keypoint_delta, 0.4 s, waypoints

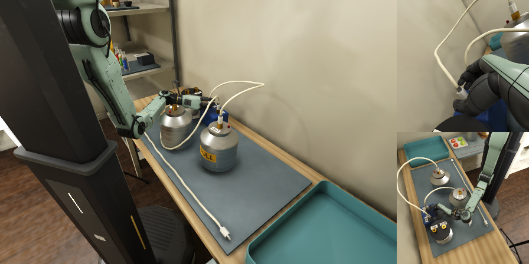R 57 551 1030, 79 29 53, 59 -13 -80, 36, tips 20 28 148, 31 84 150, 8 84 150, -13 48 79. Base. Camera 712, -1 61 79, 100 2 0

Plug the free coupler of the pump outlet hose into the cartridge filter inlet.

R452445475481535498491534494t500500500i500500500m500500500r500501499 B500500500
